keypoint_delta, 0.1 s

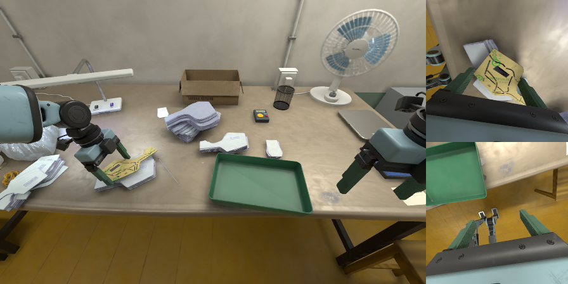R 297 282 177, -4 100 -1, 100 4 -9, 96. L -310 446 357, 24 97 -4, 12 1 99, 97. Camera 481, 0 68 73, 100 0 0

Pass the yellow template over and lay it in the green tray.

R482501514508494506452505486 L509477494502498498494503508
